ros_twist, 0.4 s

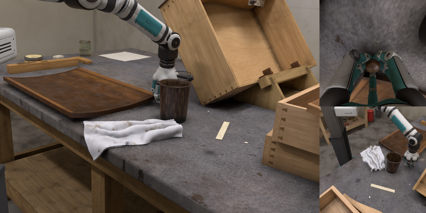R 617 -501 22, 14 3 -99, -28 96 -1, 15, tips 0 -16 144, 15 -5 143, 9 12 143, -9 12 144, -14 -5 144. Camera -744 -503 449, 95 1 -32, 3 -100 4

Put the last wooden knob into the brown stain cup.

twist: {linear: {x: -0.002, y: -0.004, z: 0.051}, angular: {x: 0.00, y: 0.00, z: 0.00}}
gripper: {position: 0.000}
thumb: {thumb_x: 0.000, thumb_y: 0.000, thumb_z: 0.000}
index: {index_x: 0.000, index_y: 0.000, index_z: 0.000}
middle: {middle_x: 0.000, middle_y: 0.000, middle_z: 0.000}
ring: {ring_x: 0.000, ring_y: 0.000, ring_z: 0.000}
little: {little_x: 0.000, little_y: 0.000, little_z: 0.000}
